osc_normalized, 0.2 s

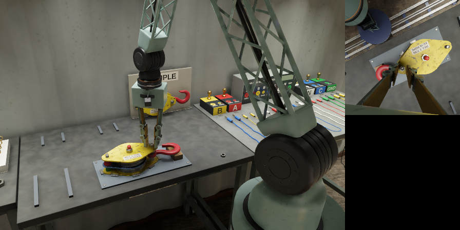R 190 -540 102, 0 0 -100, 83 -56 0, 29. Camera 520 376 694, -38 -82 -44, -91 42 1

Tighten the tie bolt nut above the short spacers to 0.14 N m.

[0.000, 0.000, 0.000, 0.000, 0.000, 0.000, 0.67]
